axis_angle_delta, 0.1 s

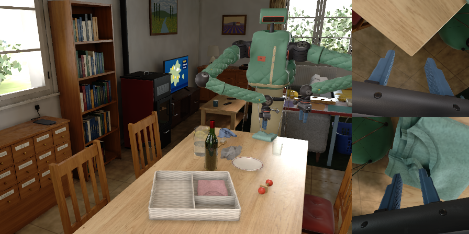R 409 69 68, 0 0 -100, 91 42 0, 28. L 435 331 173, 0 0 -100, -87 -50 0, 50. Base. Camera 2613 394 811, -86 -42 -30, -44 90 0

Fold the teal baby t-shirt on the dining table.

right position: 0.3 0.0 -0.5; rotation: -0.01 0.01 1.00 8.0
left position: 0.0 0.0 0.0
base: 0.0 0.0 0.0
